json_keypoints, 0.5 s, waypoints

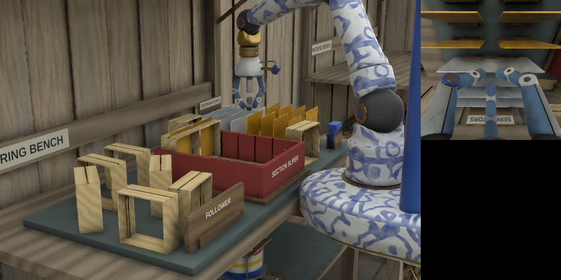R 508 -198 999, 0 -1 -100, 50 86 -1, 21, tips 0 -19 146, 16 9 146, -16 9 146. Base. Camera -281 1339 1373, 50 -82 -27, -86 -51 -1
{"arm": {"points": [508.6, -197.0, 1119.5, 497.8, -215.5, 999.6, 518.7, -179.7, 999.4], "thumb": [0.0, -19.3, 146.3], "index": [15.8, 9.4, 146.5], "middle": [-15.9, 9.3, 146.5]}, "base": [0.0, 0.0, 0.000]}

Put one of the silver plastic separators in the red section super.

{"arm": {"points": [506.2, -197.7, 1098.5, 495.4, -216.5, 978.6, 516.4, -180.4, 978.4], "thumb": [0.0, -18.3, 146.3], "index": [15.0, 9.0, 146.5], "middle": [-15.0, 8.9, 146.5]}}
